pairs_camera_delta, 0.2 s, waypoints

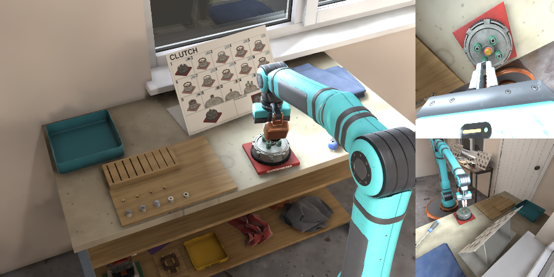R 200 -9 1530, 3 76 65, 100 -8 5, 9. Camera 1103, -2 -76 -65

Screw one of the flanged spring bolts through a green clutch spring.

position x=+0 y=+5 z=+3 grip=-9
